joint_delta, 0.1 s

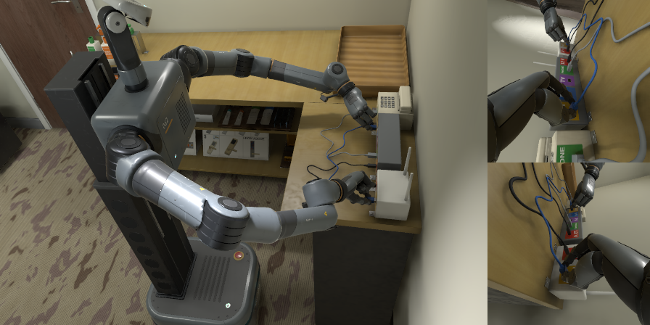R joints 76 47 -105 82 -48 -12 98, 657 -7 51, 68 1 -74, 20 96 20, 1, tips 16 34 123, 24 57 125, 6 45 64, -14 43 56. L joints 29 57 -38 61 -43 44 46, 677 329 52, 67 -8 -74, -13 97 -21, 1, tips 16 -34 123, 24 -58 125, 6 -45 63, -14 -43 57. Torso joints 632. Base. Camera 559 -811 1002, -22 68 -70, 97 18 -14

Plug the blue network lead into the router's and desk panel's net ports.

R467485547454468533502499t505527489i498474487m500500500r500500500 L530476489451501512488499t505473489i498526487m500500500r500500500 B500500500
